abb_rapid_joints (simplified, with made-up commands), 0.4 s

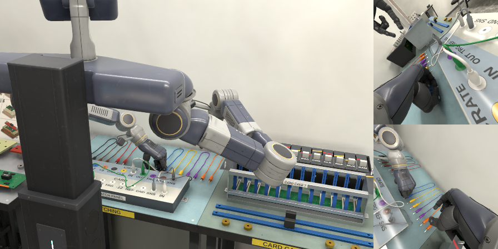R joints 73 66 -83 114 73 -67 12, 440 -191 158, -8 15 -98, 88 47 0, 12, tips 15 28 125, 15 65 126, 6 44 74, -10 40 66, -21 39 59. L joints 28 69 -110 79 111 -36 -59, 437 -23 -5, 0 -10 -99, 3 99 -10, 0, tips 17 -38 105, 19 -51 107, 7 -44 67, -10 -42 60, -21 -41 55. Torso joints 559. Base. Camera -829 -551 787, 88 28 -39, 31 -95 1
T_ROB_R: MoveAbsJ [72.8,66.1,-83.4,113.7,72.9,-66.9,11.9], v10, fine, tool0;
T_ROB_R: g_MoveTo 11.5;
T_ROB_R: Set_thumb [14.7,27.9,124.6];
T_ROB_R: Set_index [14.9,65.0,125.6];
T_ROB_R: Set_middle [6.4,43.9,74.4];
T_ROB_R: Set_ring [-9.7,40.3,65.7];
T_ROB_R: Set_little [-21.2,38.9,59.4];
T_ROB_L: MoveAbsJ [27.8,69.4,-110.1,78.7,111.3,-36.1,-59.3], v10, fine, tool0;
T_ROB_L: g_MoveTo 0.0;
T_ROB_L: Set_thumb [17.4,-37.6,105.3];
T_ROB_L: Set_index [19.4,-51.2,107.0];
T_ROB_L: Set_middle [6.8,-43.5,67.3];
T_ROB_L: Set_ring [-10.2,-41.5,60.3];
T_ROB_L: Set_little [-21.3,-40.6,54.6];
Set_torso [558.7];
Set_base [0.0,0.0,0.0];

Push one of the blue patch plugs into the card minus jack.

T_ROB_R: MoveAbsJ [72.8,66.1,-83.4,113.8,72.9,-66.9,11.9], v10, fine, tool0;
T_ROB_R: g_MoveTo 11.7;
T_ROB_R: Set_thumb [14.8,27.9,124.6];
T_ROB_R: Set_index [14.7,65.6,125.7];
T_ROB_R: Set_middle [6.3,43.7,74.6];
T_ROB_R: Set_ring [-9.8,40.6,65.0];
T_ROB_R: Set_little [-20.6,38.9,58.6];
T_ROB_L: MoveAbsJ [27.2,72.1,-108.3,80.3,110.9,-38.1,-58.5], v60, fine, tool0;
T_ROB_L: Set_thumb [17.7,-40.3,104.4];
T_ROB_L: Set_index [19.5,-49.0,105.9];
T_ROB_L: Set_middle [6.8,-43.7,67.9];
T_ROB_L: Set_ring [-10.3,-41.4,60.5];
T_ROB_L: Set_little [-20.8,-40.6,54.8];
